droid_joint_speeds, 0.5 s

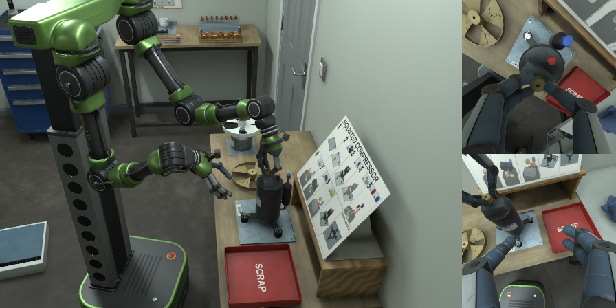R joints 17 -5 133 54 -97 74, 519 -223 1101, 71 7 -71, 9 -100 0, 75, tips 0 -47 145, 12 46 147, -12 46 147. L joints -26 37 81 12 -81 164, 642 -82 1074, -3 1 -100, 71 -71 -3, 14, tips 0 16 144, 12 -15 145, -12 -14 145. Torso joints 711. Base. Camera 726 -1291 2017, -15 80 -59, 98 18 1

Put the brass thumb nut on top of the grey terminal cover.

[0.00, 0.00, 0.00, 0.00, 0.00, 0.00, 0.40, 0.000, 0.000, 0.000, 0.000, 0.000, 0.000, 0.000, 0.000, 0.000, 0.00, -0.02, 0.00, -0.02, 0.02, -0.01, 1.00, 0.000, 0.000, 0.000, 0.000, -0.002, 0.001, 0.000, -0.002, 0.001, 0.000, 0.000, 0.000, 0.000]
